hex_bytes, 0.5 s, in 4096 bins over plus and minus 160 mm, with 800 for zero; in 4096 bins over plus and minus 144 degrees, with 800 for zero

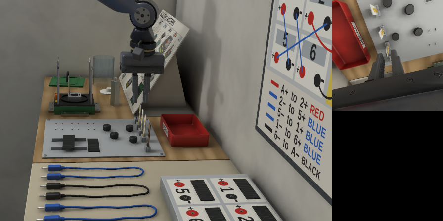R -43 389 1268, 0 100 0, -98 0 -20, 17. Base. Camera 1283, 2 31 95, 100 -7 0

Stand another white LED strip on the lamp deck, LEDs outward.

7FD7E18A07FE800803E5B800800800
